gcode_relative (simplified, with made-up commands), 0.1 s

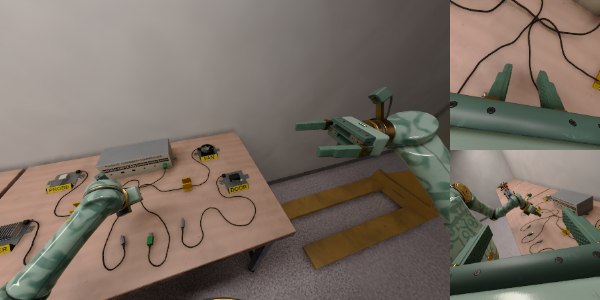R 410 -187 404, -2 100 -8, 99 1 -15, 110. L 396 365 99, 42 27 -86, 54 -84 0, 40. Base. Camera 122 3 615, 75 3 -67, 3 -100 0

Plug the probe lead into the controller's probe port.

T2 G91 G1 X-21.5 Y3.7 Z-5.1 A-0.1 B0.0 C1.3 S39.7
